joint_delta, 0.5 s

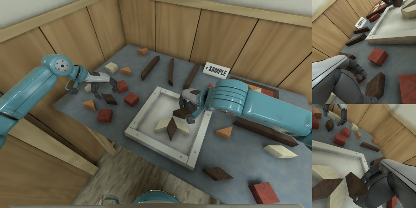R joints 56 42 -64 131 33 -86 57, 432 -118 91, 0 1 -100, 95 30 0, 29, tips 15 25 124, 21 71 125, 4 67 125. L joints 52 41 -42 86 72 -67 -27, 556 224 55, 0 0 -100, -60 80 0, 56, tips 15 -11 124, 21 -82 125, 4 -82 125. Torso joints 310. Base. Camera 142 0 518, 61 0 -80, 0 -100 0

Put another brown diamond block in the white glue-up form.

R489492498504473472538485t501515497i499489498m500496499 L500500500500500500500501t500501500i500500500m500500500
